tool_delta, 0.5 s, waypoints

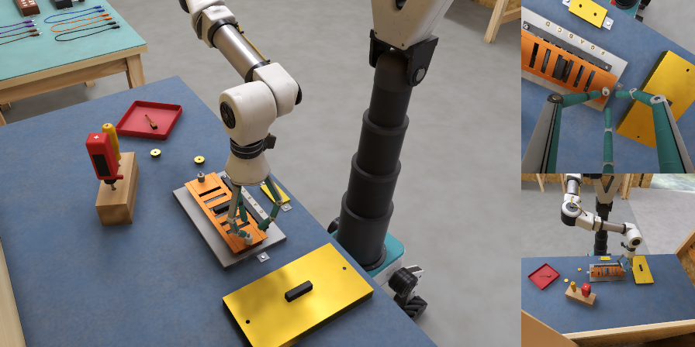R -26 714 636, 0 100 -1, 47 -1 -88, 33, tips 0 -23 200, 20 12 199, -20 12 200. Base. Camera 808, 0 67 75, 100 0 0

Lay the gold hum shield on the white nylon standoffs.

R530658508501500494500t500500500i500500500m500500500 B500500500
